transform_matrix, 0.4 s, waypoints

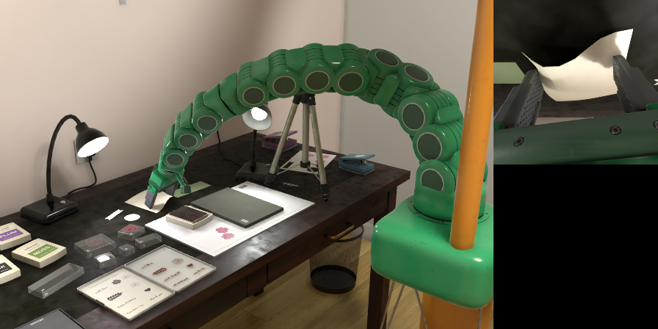R 835 280 23, 50 -6 -86, -6 99 -11, 79. Camera -474 1303 731, 64 -69 -35, -74 -67 -2
matrix: -0.863 -0.063 0.501 0.835 -0.110 0.992 -0.064 0.280 -0.493 -0.110 -0.863 0.023; gripper: 0.079

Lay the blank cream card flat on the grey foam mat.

matrix: -0.857 -0.061 0.512 0.834 -0.197 0.956 -0.216 0.283 -0.476 -0.286 -0.832 0.029; gripper: 0.078
